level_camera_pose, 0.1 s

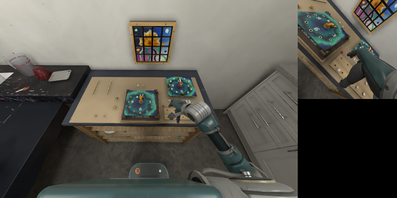R 155 550 292, 0 100 1, -25 -1 97, 96, tips 15 -12 123, 23 104 125, 6 105 125, -10 40 66, -22 39 59. Base. Head 0 54. Camera 1454, 0 81 59, 100 0 0
R539637323500600501475499597096t500500500i500500500m500500500r500500500l500500500 B500500500 E500500

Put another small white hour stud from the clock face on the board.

R539638323500600501475499597096t500503500i500501500r500501500
